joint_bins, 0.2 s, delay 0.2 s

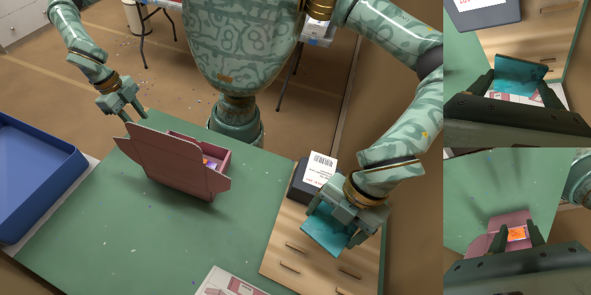R joints 83 49 -88 107 115 -79 -15, 450 -148 950, -2 38 -92, -100 -6 0, 40. L joints 82 66 -82 88 106 -86 26, 532 426 956, 21 -3 -98, 37 93 5, 90. Torso joints 346. Base. Camera 779 269 1474, -53 -23 -81, -42 91 1

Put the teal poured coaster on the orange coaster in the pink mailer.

128 128 128 128 128 128 128 93 128 121 125 158 127 117 132 196 128 128 128 128
